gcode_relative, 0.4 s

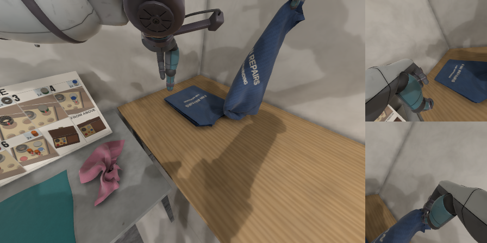R 729 -426 481, 32 -19 -93, 79 -48 38, 0, tips 21 41 153, 28 61 154, 4 60 154. L 656 -19 283, 17 1 -99, -98 -8 -17, 45, tips 21 -25 153, 30 -91 155, 6 -91 155. Base. Head -8 44. Camera 256 -11 466, 71 -10 -69, -14 -99 0

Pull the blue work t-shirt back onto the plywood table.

T1 G91 G1 X-50.5 Y-38.7 Z0.0 A0.0 B-0.1 C-2.5 S0.0
T2 G91 G1 X0.0 Y0.0 Z0.0 A0.0 B0.0 C0.0 S45.8
